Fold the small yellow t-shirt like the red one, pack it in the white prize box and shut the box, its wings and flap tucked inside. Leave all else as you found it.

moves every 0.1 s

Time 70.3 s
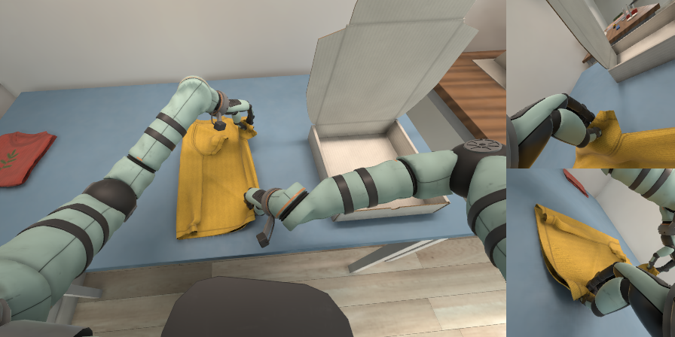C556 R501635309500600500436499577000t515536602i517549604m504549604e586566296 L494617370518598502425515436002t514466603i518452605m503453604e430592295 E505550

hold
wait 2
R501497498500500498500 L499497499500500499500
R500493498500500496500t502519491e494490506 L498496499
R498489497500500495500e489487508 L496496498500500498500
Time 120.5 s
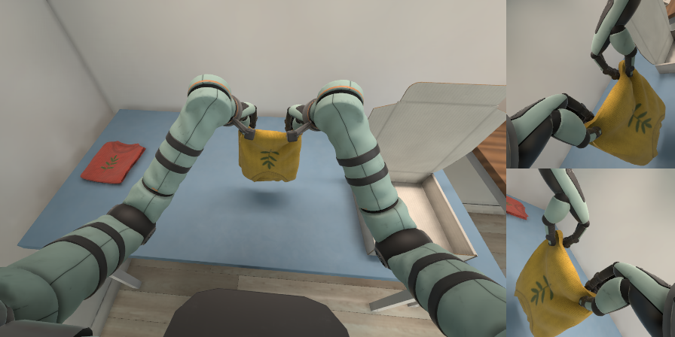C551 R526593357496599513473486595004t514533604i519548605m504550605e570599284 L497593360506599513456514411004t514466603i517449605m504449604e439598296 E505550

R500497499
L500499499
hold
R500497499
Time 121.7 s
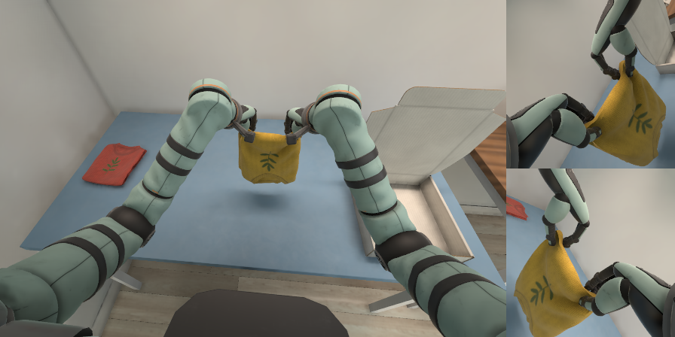C551 R526595357496599513473486595004t514533604i519548605m504550605e570599284 L497595360506599513456514411004t514466603i517449605m504449604e439598295 E505550

hold
hold
hold
hold
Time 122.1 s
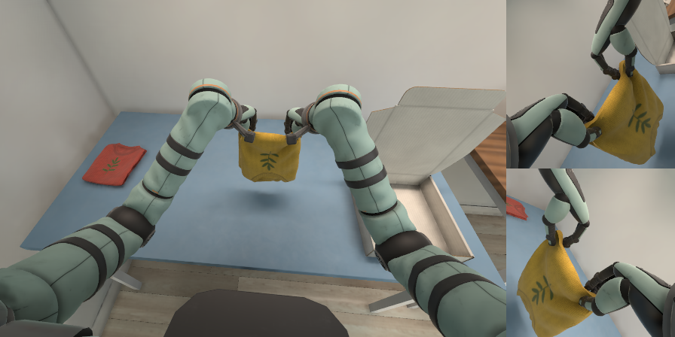C551 R526595357496599513473486595004t514533604i519548605m504550605e570599284 L497595360506599513456514411004t514466603i517449605m504449604e439598296 E505550

hold
hold
hold
hold
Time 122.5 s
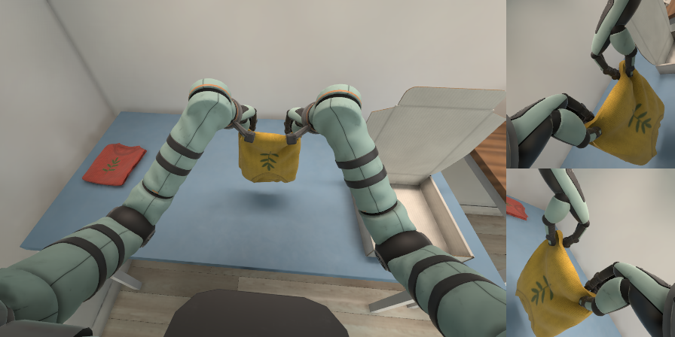C551 R526595357496599513473486595004t514533604i519548605m504550605e570599284 L497595360506599513456514411004t514466603i517449605m504449604e439598295 E505550

hold
hold
hold
B500496500
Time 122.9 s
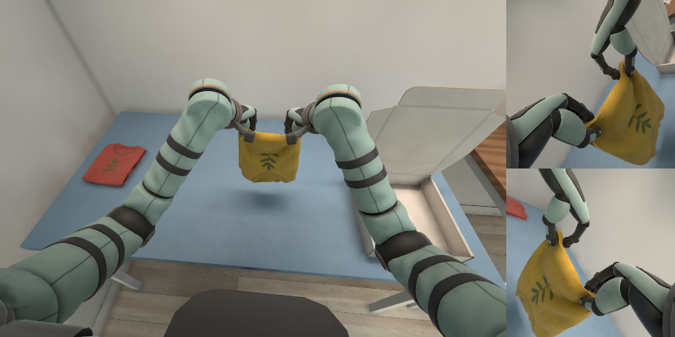C551 R526595357496599513473486595004t514533604i519548605m504550605e570599284 L497595360506599513456514411004t514466603i517449605m504449604e439598296 E505550

B500489500
B500480500
B500471500
B500463500
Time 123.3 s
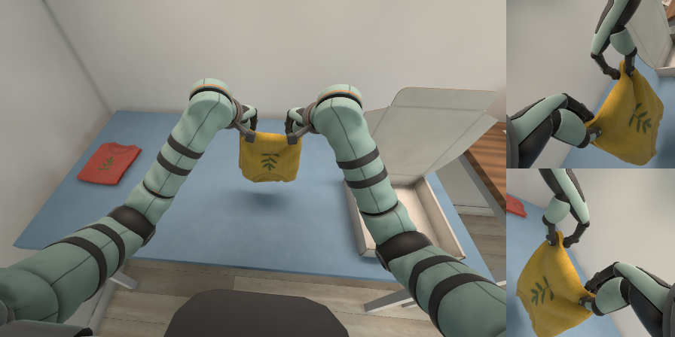C551 R527594357497599513473486595004t514533604i519548605m504550605e573599283 L498595360506599513456514411004t514466603i517449605m504449604e442598295 E505550

B500455500
B500449500
B500444500
B500439499
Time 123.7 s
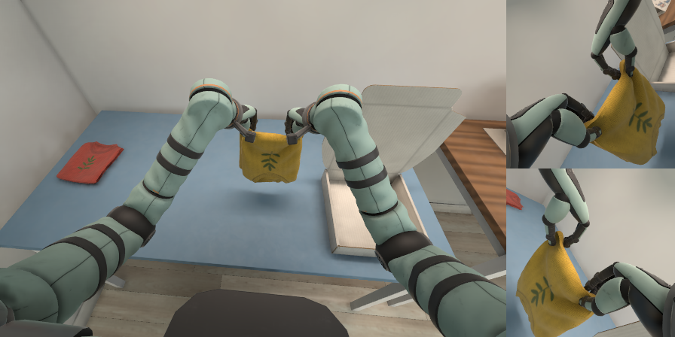C551 R526595357496599513473486595004t514533604i519548605m504550605e574599283 L497595360506599513456514411004t514466603i517449605m504449604e443598295 E505550

B500435499
B500432500
B501431500
B501431500
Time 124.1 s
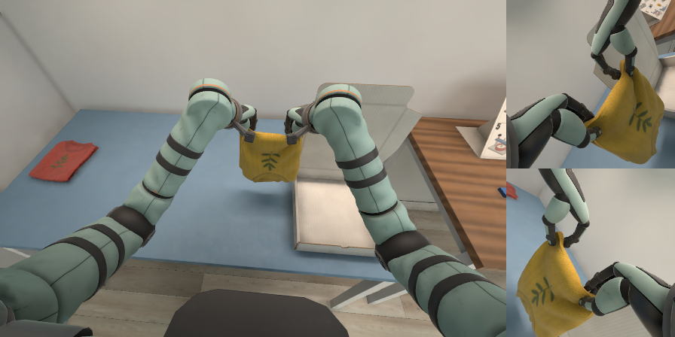C551 R526595357496599513473486595004t514533604i519548605m504550605e570599284 L497595360506599513456514411004t514466603i517449605m504449604e439598296 E505550

B500432500
B500434499
B500437499
B500442500
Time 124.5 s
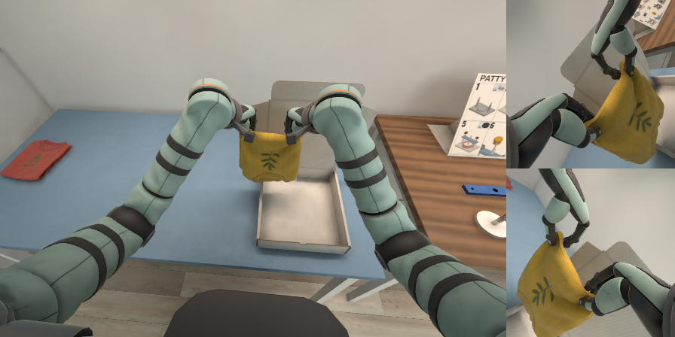C551 R526595357496599513473486595004t514533604i519548605m504550605e573599283 L497595360505599513456514411004t514466603i517449605m504449604e442598295 E505550

B500448500
B500453500
B500460500
B500469500
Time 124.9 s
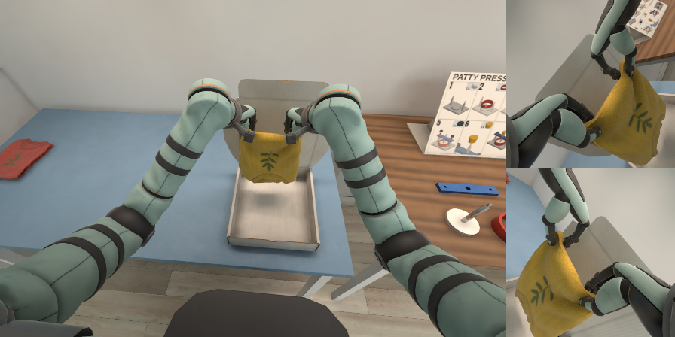C551 R525595357496599513473486595004t514533604i519548605m504550605e569599284 L496595360505599513456514411004t514466603i517449605m504449604e438598296 E505550

B500477500
B500486500
B500494500
hold
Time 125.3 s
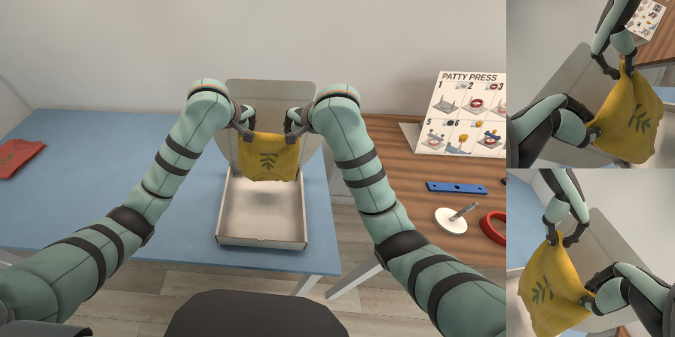C551 R525595357496599513473486595004t514533604i519548605m504550605e569599284 L496595360505599513456514411004t514466603i517449605m504449604e437598296 E505550

hold
hold
hold
hold
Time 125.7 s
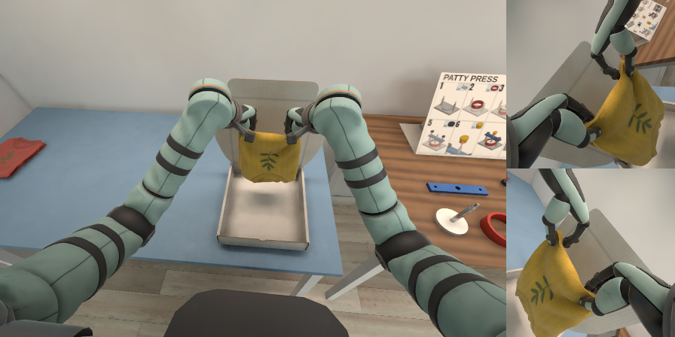C551 R526595357496599513473486595004t514533604i519548605m504550605e571599284 L497595360506599513456514411004t514466603i517449605m504449604e440598295 E505550

hold
hold
hold
hold
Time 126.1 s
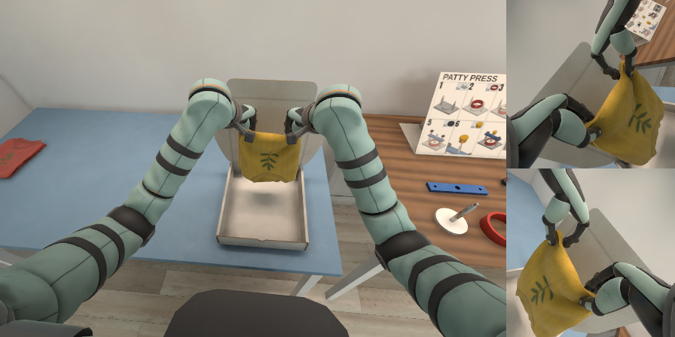C551 R526595357496599513473486595004t514533604i519548605m504550605e570599284 L497595360506599513456514411004t514466603i517449605m504449604e439598296 E505550

hold
hold
hold
hold
hold
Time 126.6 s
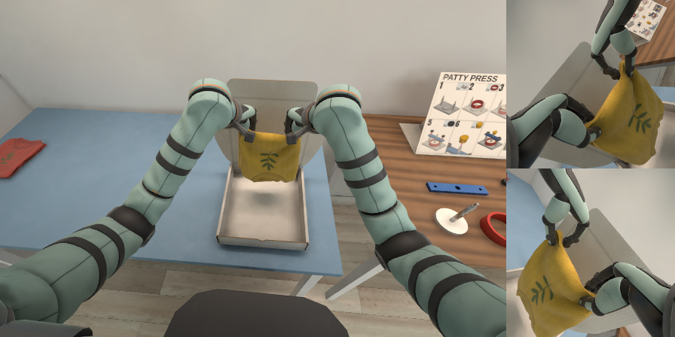C551 R526595357496599513473486595004t514533604i519548605m504550605e570599284 L497595360506599513456514411004t514466603i517449605m504449604e439598296 E505550

R499500495e504500499 L499500495
R498502490e507502497 L498502490
R498504485501499500500e506506492 L497504485501501500500
R498505481e504510488 L497505481
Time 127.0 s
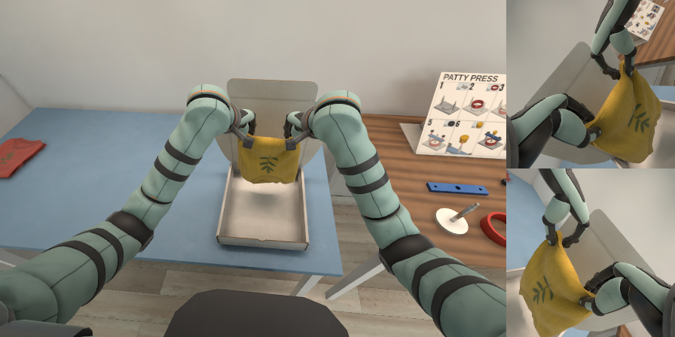C551 R525596355496599514473486595004t514533604i519548605m504550605e572600281 L497596357506599513456514411004t514466603i517449605m504449604e438601293 E505550

R496506478501499501500 L497506478501501499500
R496508476501499501500 L496508477
R497509476501499500500 L496509476
R497510477501498500500 L497509477501501500500
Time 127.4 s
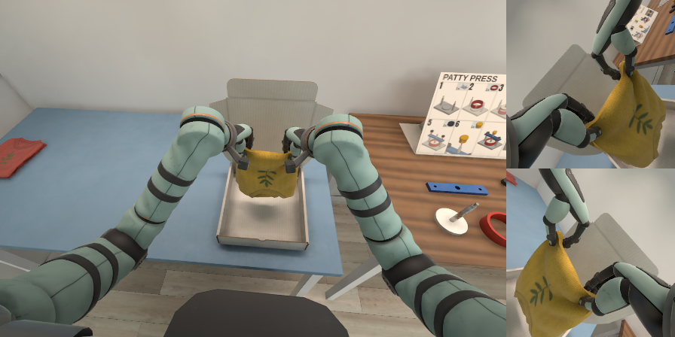C551 R524599346495599516471484594004t514533604i519548605m504550605e574606275 L495599348507599514455516412004t514466603i517449605m504449604e435606286 E505550

R497510478 L497509478
R497510478500499500500 L497510477500501499500
R497510476501499500500 L497510476500501499500
R497511474501499501500 L497510475501501499500
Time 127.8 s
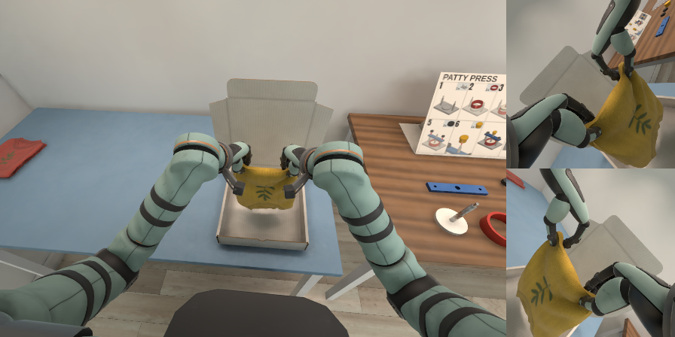C551 R522605335495598517469482593004t514533604i519548605m504550605e575611266 L494605337508598516454518413004t514466603i517449605m504449604e431611277 E505550

R498511473501498501500 L498511474501502500500
R498511473 L498511473501502500500
R498512475500499500500 L498512474
R499512478501499500500 L498513478501501499500
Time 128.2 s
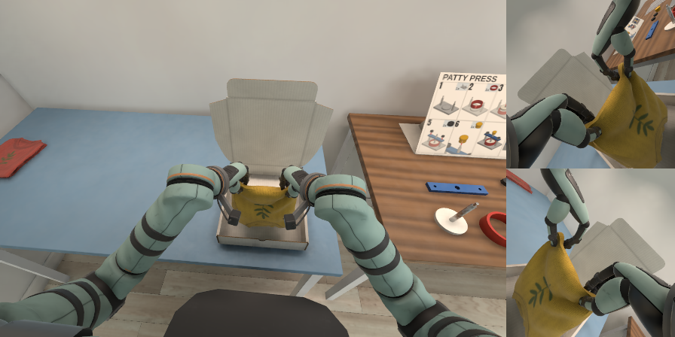C551 R521611324493598519468480593004t514533604i519548605m504550605e578615256 L493610326509598517452520414004t514466603i517449605m504449604e427615267 E505550

R500513485501499500500 L499513485
R499514493 L499514493500501500500
R500515504 L500515505499500500500
R501516514499501500500 L501516514499499501500
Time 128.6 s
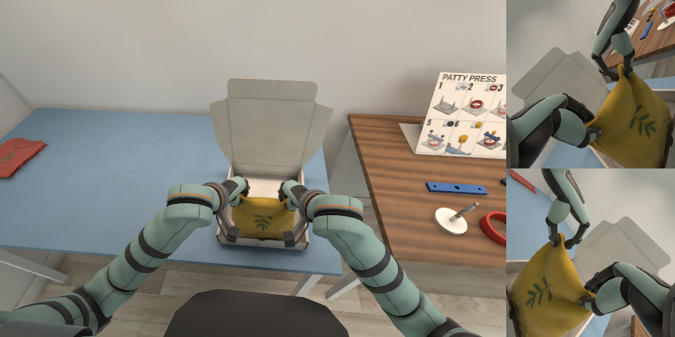C551 R521617321493598519467479592004t514533604i519548605m504550605e581616251 L493617324510598518452520415004t514466603i517449605m504449604e423616263 E505550

R502516519498501500500 L502516518499499501500
R502515519 L502515519499499500500
R502515518499501499500 L502515519499499500500
R502514517499501499500 L501514517499499501500
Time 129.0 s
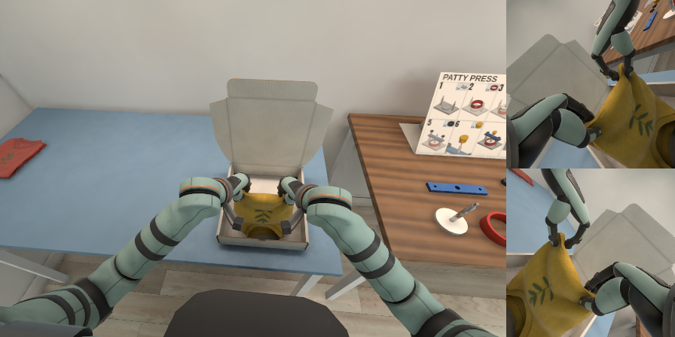C551 R522624328494598517468482593004t514533604i519548605m504550605e582615254 L493624331509598516453518414004t514466603i517449605m504449604e423615266 E505550

R502512516 L501512516499499501500
R502510515499501500500e503495511 L502510515
R501507513 L501507512499500500500
R501505509 L500505508
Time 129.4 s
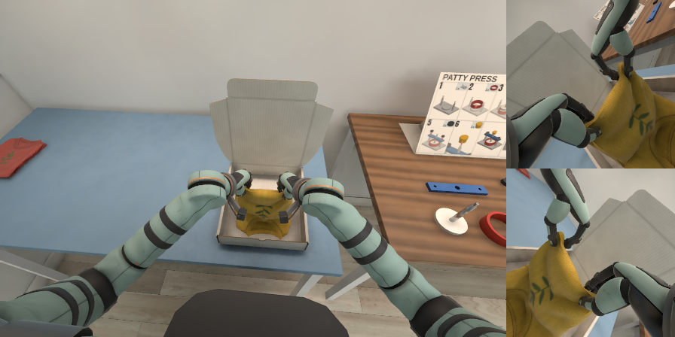C551 R523630336495599515470484594004t514533604i519548605m504550605e582613258 L494630338507599514453516413004t514466603i517449605m504449604e424614270 E505550

L500502504
R500499499
hold
hold
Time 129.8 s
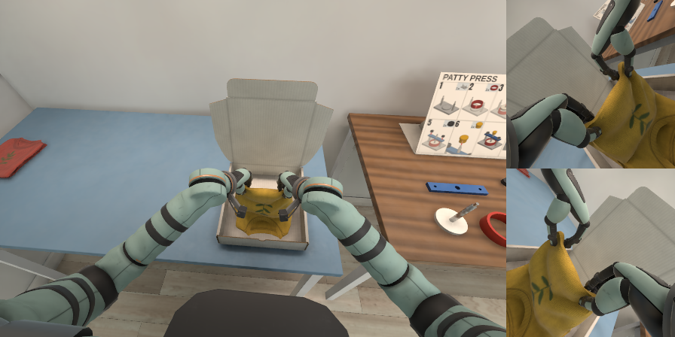C551 R523631337495599515470484594004t514533604i519548605m504550605e583613259 L494631340507599514453516413004t514466603i517449605m504449604e424613270 E505550

hold
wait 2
L501498499
hold
hold
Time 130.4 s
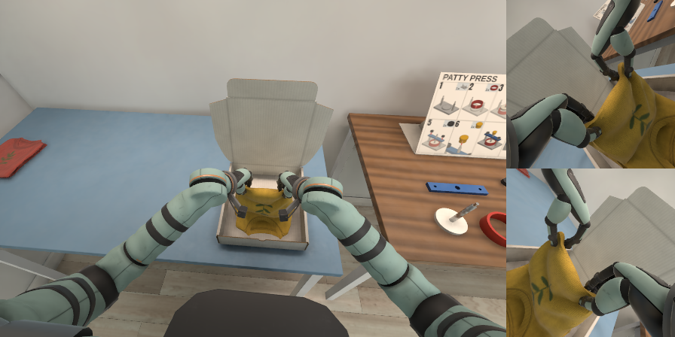C551 R523631337495599515470484594004t514533604i519548605m504550605e582613259 L494631340507599514453516413004t514466603i517449605m504449604e424613271 E505550

hold
hold
R500501503 L500501502500499500500
R500504506 L500504506
R500507510 L500507510501499500500
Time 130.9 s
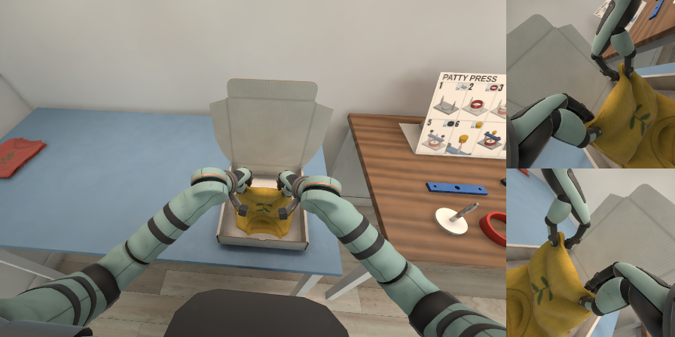C551 R523633340495599515470484594004t514533604i519548605m504550605e582612260 L494633342507599514454516412004t514466603i517449605m504449604e425613271 E505550

R501509513500501499500 L500510513
R501511515 L500511515501499500500
R501513516501501500500 L500512516
R501513517 L501513516501499500500
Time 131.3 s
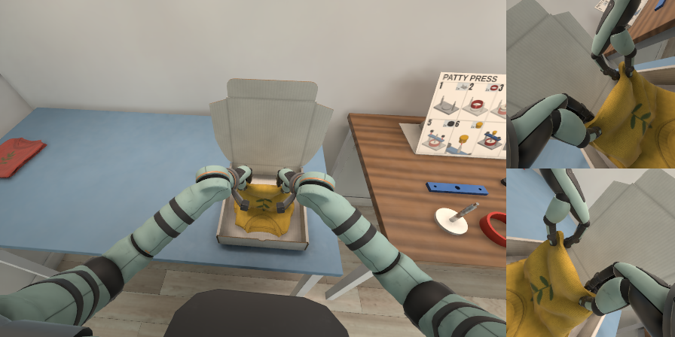C551 R523639347495599515471484594004t514533604i519548605m504550605e581611263 L495639349507599515455516412004t514466603i517449605m504449604e426612274 E505550

R501512516501501500500 L501513516501498499500
R501513516501502500500 L501513516
R501513516 L501513516501499500500
R501513516502501500500 L501513516502499499500
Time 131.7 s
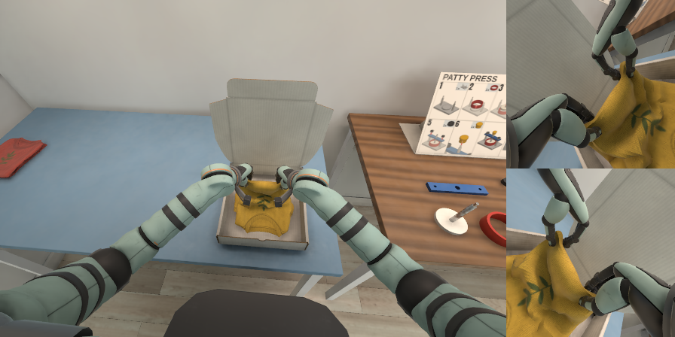C551 R524644354496599516473484595004t514533604i519548605m504550605e579610267 L495644356507599516457517411004t514466603i517449605m504449604e428611278 E505550

R501513516 L501513515502499499500
R501514515502501501500 L501513515502498499500
R502514515503501501500 L501514515502498499500
R502514515503501501500 L502514515502499499500
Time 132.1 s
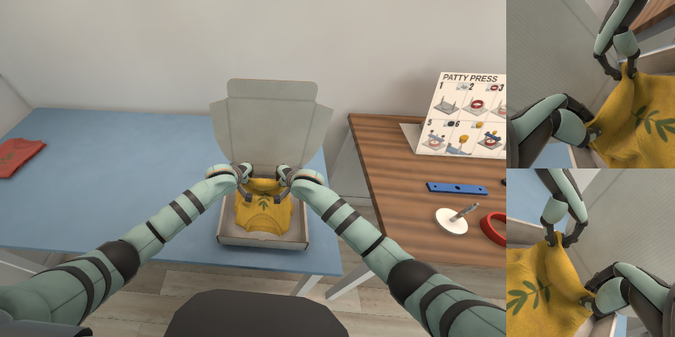C551 R524651361495598519474481595004t514533604i519548605m504550605e576608271 L495651363508598518460520411004t514466603i517449605m504449604e432609281 E505550

R502514515502502501500 L502514515502499499500
R501514514502502500500 L501515514503499500500
R501515513502501500500 L501515513503499499500
R501515511503501501500 L500514512502499499500
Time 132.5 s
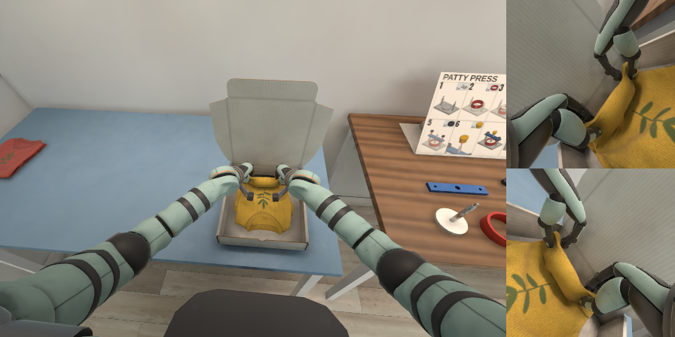C551 R525659368495598521476478595004t514533604i519548605m504550605e571606275 L496659370509597521461523411004t514465603i517449605m504449604e436608284 E505550

R502513509503501501500 L500513510502498499500
R501510507502501500500 L501510507502499499500
R500507504502501500500 L501507504502499500500
R500503502 L500503501
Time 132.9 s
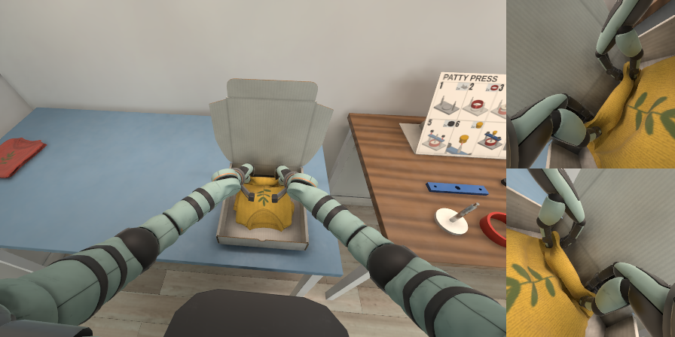C551 R525664372494597525478475594004t514533604i519548605m504550605e567605277 L496664374509597524463526411004t514465603i517449605m504449604e441606286 E505550

R500499500
hold
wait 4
R501498499
hold
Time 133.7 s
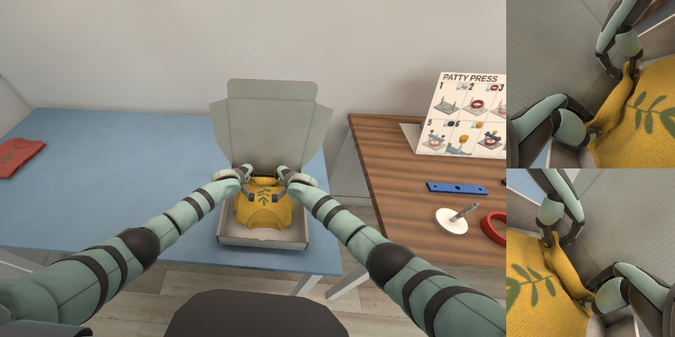C551 R525664372494597525478474594004t514533604i519548605m504550605e567605277 L496664374509597524463526411004t514465603i517449605m504449604e441606286 E505550

hold
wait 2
R500499500 L500498500501500499500
R500499500501500500500
R500498499502500500500t501514495i498489496m500494498 L500499500501500500500
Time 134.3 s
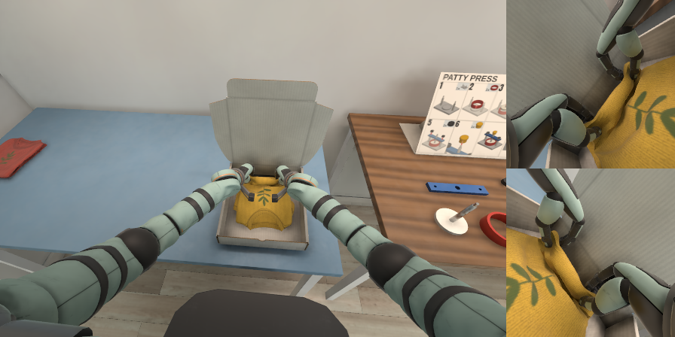C551 R525664372494597526478474594004t514533604i519548605m504550605e567605278 L496664374510596525463527411004t514465603i517449605m504449604e441606286 E505550

R500498499502500501500t500503498i499497498m500498499 L500499499502500499500
R500498499503500501500t499495500i499502499m500501500 L500498499503500499500t500490496i500510496m500504499
R501499499503500500500t499495501i500502500 L500498499503500499500t499502500i501503499m500499500
R501499499503500501500t499492501i500506500m499505500 L500498499503500499500t499509502i501498500m500497501
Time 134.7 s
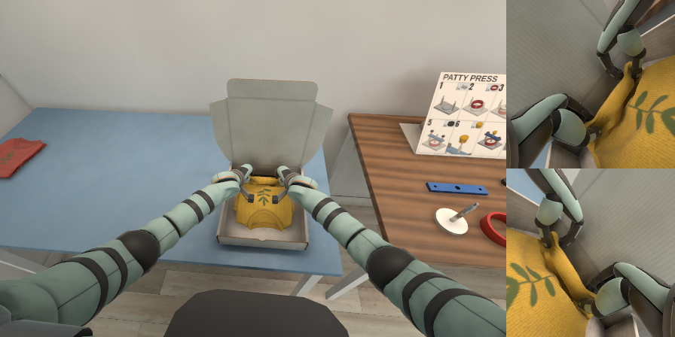C551 R525664372494596529478471593008t513530604i518550605m504551605e567606276 L496664375511595528463530412004t514465603i517449605m504449604e441607285 E505550

R500499499503500501500 L500498499503500499500t499510502i501497500m500497501
R500498499503500500500t500492500i500506500m500505500 L500498499503500499500t499513502i500493501m500494501
R500498499503500500500t500498500i500502500m500501500 L500499499503500499500t499507501i500496501m500497501
R500498499503500501500t500495500i500505500m500505500 L500499499503500499500t500507500i500495500m500494500
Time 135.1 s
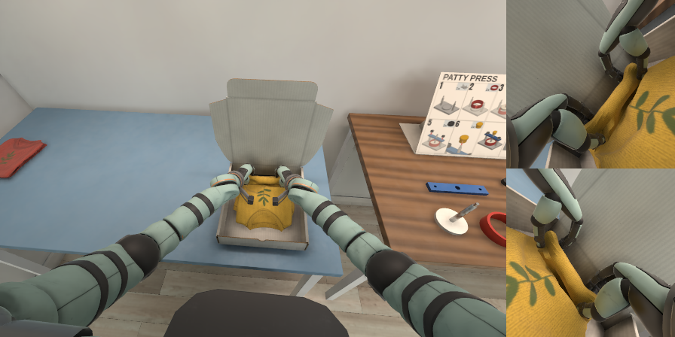C551 R525664373493594533478466592022t512522605i518556605m503556605e566607275 L496664375513594532464534413022t513478605i518443606m504444605e442608283 E505550

R500498498503500501500t500499500i500502500m500502500 L500497498503500498500t500501500i500499500m500499500
R500494498503500501500t500496500i500504500m500505500 L500493498503500498500t500503500i500497500m500496500
R500489498504500501500 L499489499503500499500t500502500
R501482498m500502500 L499483498503500499500i500498500
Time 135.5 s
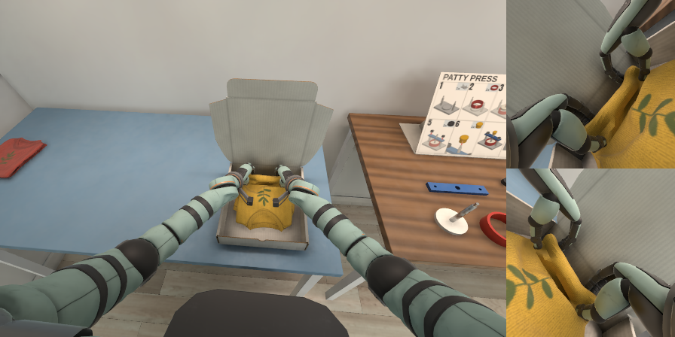C551 R525662372491592538479461590028t512519605i518560605m503560605e567609272 L496662375515592536465539415028t513481605i518441606m504440606e441610281 E505550

R501478496502500500500 L499478496e488501498
R499479492499500500500 L500479492499500501500e486499500
R498483490496500499500e512498499 L499483489496500502500e489499500
R499488489495500499500 L499488489495500501500
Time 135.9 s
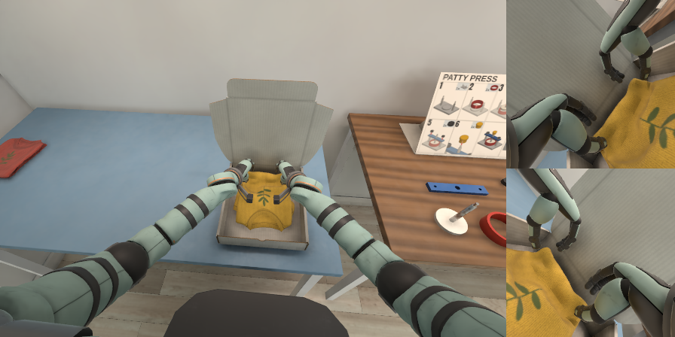C551 R525654370492593536479463590030t512518605i518560605m503561605e572609271 L496654372514593535464537414030t513482605i518440606m504439606e436610280 E505550

R499492491 L500492491497500501500
R500495494498500500500 L500495494
hold
hold
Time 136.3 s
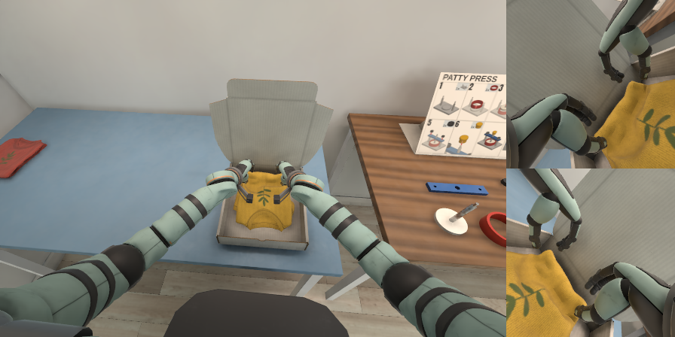C551 R525652367492594533479466592030t512518605i518561605m503561605e573609270 L496652369513594532464535413030t513482605i518440606m504439606e434611279 E505550

hold
R500500500501500500500t500501500i500499500m500499500 L500500500t500499500i500501500m500501500
R500503499t500503500i500497500m500497500 L500502500t500497500i500503500m500503500
R500505498502500500500t501505499i500498500m500499500 L500505499501500499500t500493499i500504499m500502499
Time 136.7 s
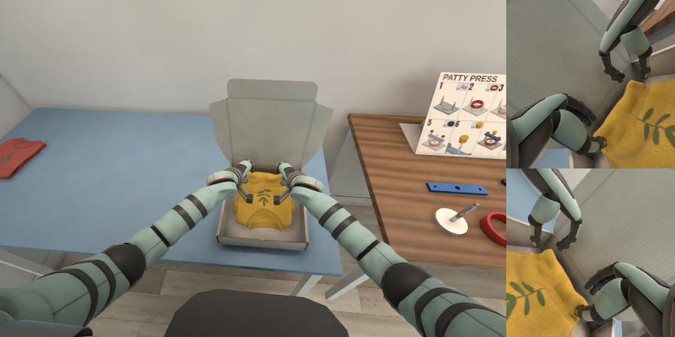C551 R525653367492594534479465591027t512520605i518559605m503559605e573610269 L496653370513594533464535413027t513481605i518441605m504441606e435611279 E505550

R500506498503500500500t501511498i500495499m500497499 L500507498502500499500t500497500i500503500m500503500
R499507499503500501500t500504500i500496500m500496500 L500507499503500499500t500497500
R500508500503500501500t500503500m500498500 L500508499503500499500t501493498i500505499m500503499
R501508500503500501500t500497501i500500501 L500508499503500498500t500497500i500504500m500504500
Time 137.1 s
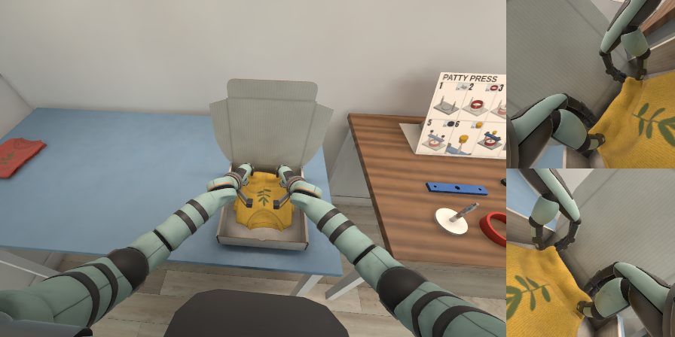C551 R525657368492592538479461590018t513525604i518555605m503556605e571611268 L496657370514592536465539415020t513476604i518444605m504443605e436612278 E505550

R500508500503500501500t500499500i499500500 L500507501503500498500t500497499i500503499m500502499
R500507505503500501500t500507498i499495498m500497499 L500506506504500499500t500491497i500506498m500503499
R501506511504500500500t500501500i500497500m500498500 L501506510504500499500t500502500i500499500m499500500
R502506513504500500500t500503500i500497500m500499500 L501507512503500499500t500495499i500503500m500502500
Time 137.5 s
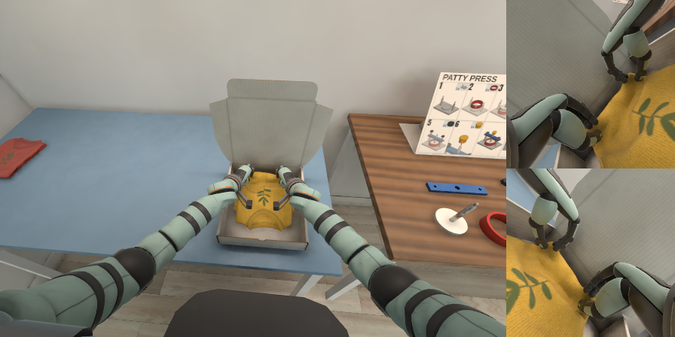C551 R525661371490590543479456587013t513528603i517552605m503554605e567611269 L496661374517590541466544417011t513471603i518449604m503446604e440612278 E505550

R502507512503500501500t501508498i500494499m500498500 L501507512503500499500t501491497i499506498m500504499
R501507510502500501500t500499500i500501500m500499500 L500507511t500503502i500499501m500501501
R501508507t500502499i500498499 L500508507501500499500t500500501i500500501m500501500
R500506504501500500500t500506498i500495498m500497499 L501506504t500496499i500503500m500502500
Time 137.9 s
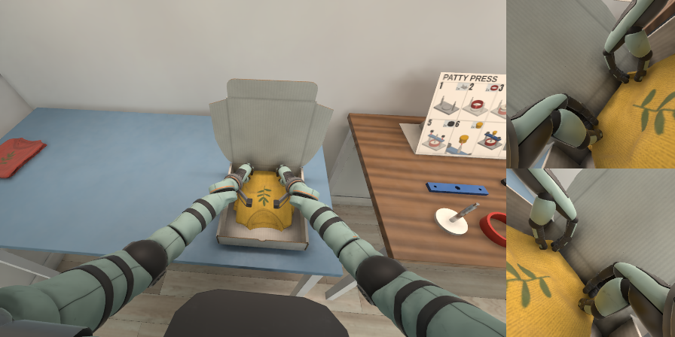C551 R526665375489589545480454586010t513530603i517551605m503553605e561608273 L497664378518589543466547418008t513469603i517450605m503448605e445610281 E505550

R500504501t501512496i500491497m500496498 L501504502501500500500t500505501i500498500m500499500
R500501500 L500501500i500497500
Rt501505498i500497499 Lm500498501
Rt499489503i500507502m500502502
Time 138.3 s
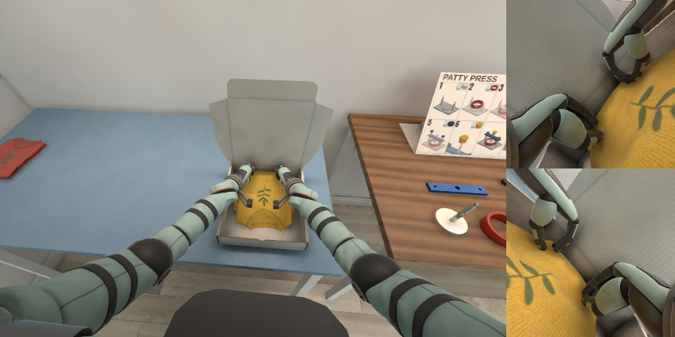C551 R526666376489589545479454586000t513537601i518545603m503550603e559608274 L497666379518588544466547419012t513472604i517448605m503447605e448609282 E505550

Lt499503501i500499501
Rt499490503i500507502 Lt499503501
Rm500501501 Lt499503501
Rt500497501
hold
Rt500497501
hold
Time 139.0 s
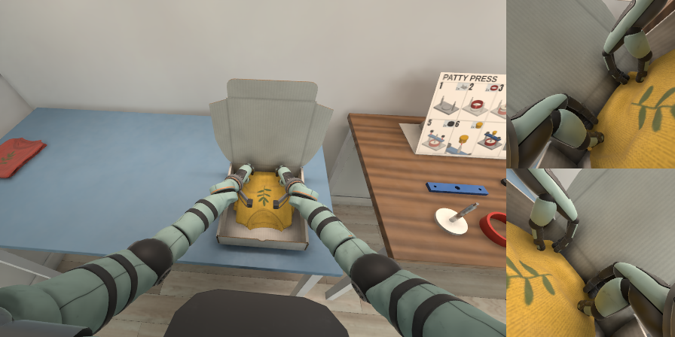C551 R526666376489589545480454586014t513526604i518553605m503552605e559608274 L497666379518588544466547419014t513474605i517447606m503447605e448609282 E505550

R501497499t500497501m500501500 L499498499t500503500i500499500
R502492496499501501500 L499492497499499499500
R502485493498501502500t500496501i500502501m500502500 L499485494497499499500t500505500i500498500m500498500
R503477489495501503500t500498500i500502500 L498477490494499498500t500503500
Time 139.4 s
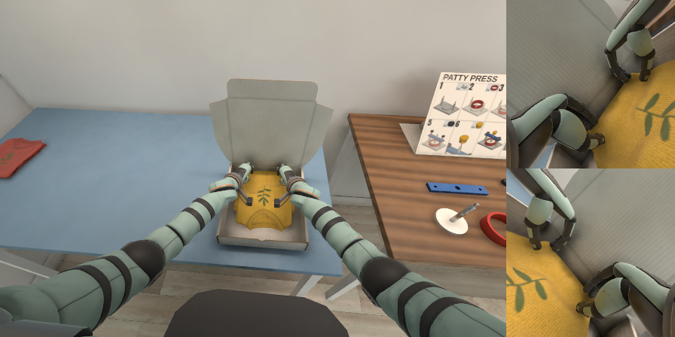C551 R526662374488589543482455588018t512523605i518554606m503554605e564609272 L496662377518589541468545417019t512477605i517446606m503446605e444610281 E505550

R506472485493502505500i500502500m500502500 L497471486492499496500i500498500m500497500
R509468485492501507500t500499499i500502500m500503500e538495498 L497468485491499495500i500498500
R513466488492501509500m500502500e538490501 L494467487490499493500t500501500i500497500m500497500
R518467490491501511500t500497500i500504500m500504500e537488502 L488467489490499491500t500502500i500496500m500497500
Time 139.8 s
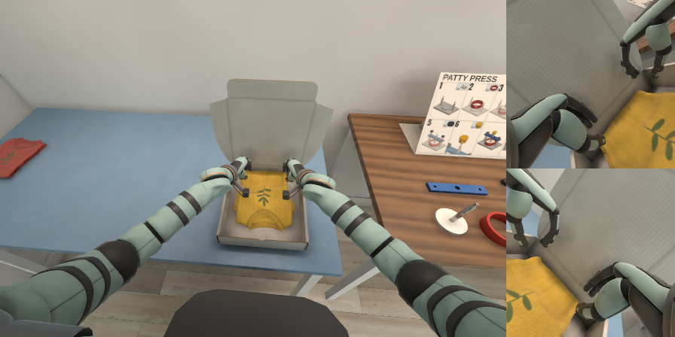C551 R531649369479592533488465593021t512522604i518556606m503556605e579608270 L494649371526592529473535410023t512478605i517443606m503443605e431609281 E505550

R520470492492501511500e534487501 L484469491491499490500m500497500
R513481495495500507500 L489481494494500493500
R504491498 L496492498
hold
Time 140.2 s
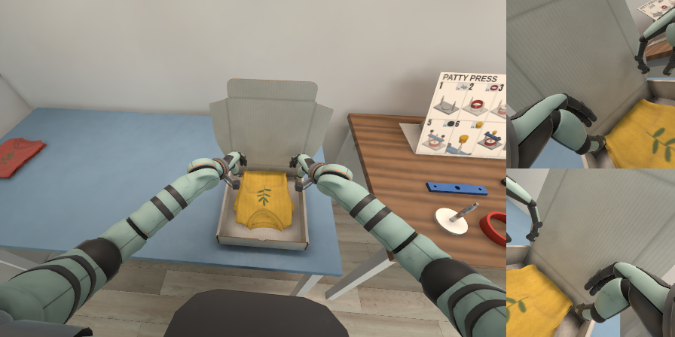C551 R535642367472592527491470595026t512520605i518559605m503559605e589604270 L491642369533592522476531408026t512480605i518441606m503441605e423607281 E505550

hold
R512486496497501506500t500498500i500502500m500501500 L486486497496499495500t500502500i500499500m500498500
R524474492494501511500 L473473495492499491500e466484504
R528469490492501513500t500495500i500504500m500504500 L468469496490499489500t500505500i500496500m500496500
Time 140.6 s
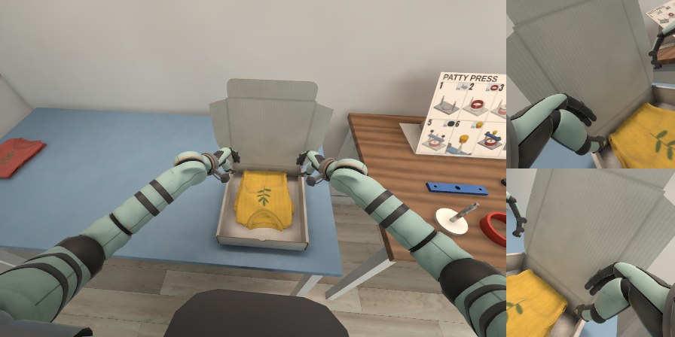C551 R541636364462590522495475597029t512519605i518560605m503560606e596601269 L483635368540590516480526406029t512481605i518440606m503439605e416604281 E505550

R528468491492501513500t500498500i500501500m500502500 L467469498490499488500t500502500i500499500m500499500
R528469492492500513500t500495500i500505500m500505500 L469469501490499488500t500505500i500495500m500495500
R527470494492500513500 L471469504490500488500
R527469498493501514500 L471468508491500488500
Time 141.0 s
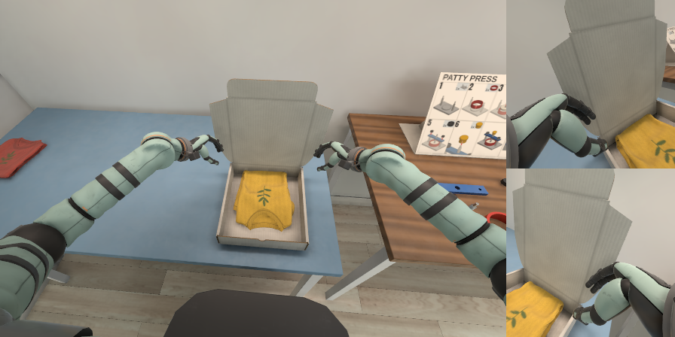C551 R553623362446583512501486599038t512514605i518565605m503565606e610590268 L471623369556583503484515402038t512486605i518435606m503435605e402594283 E505550

R528467502494501515500 L471467512492499487500
R528467507495501514500 L472467514492498487500
R526468512495501514500 L475468516492499487500
R521471517495501514500 L483471518493499487500
